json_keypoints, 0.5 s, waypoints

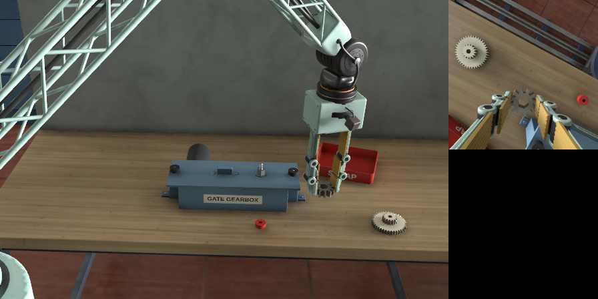R 480 -723 99, 0 2 -100, -34 94 2, 48. Base. Camera -731 -521 884, 87 3 -50, 4 -100 1
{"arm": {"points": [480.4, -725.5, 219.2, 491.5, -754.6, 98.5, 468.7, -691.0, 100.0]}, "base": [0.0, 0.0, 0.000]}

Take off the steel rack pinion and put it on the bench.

{"arm": {"points": [471.7, -742.9, 149.4, 476.6, -773.3, 29.3, 466.8, -711.4, 29.5]}, "base": [0.0, 0.4, 0.000]}
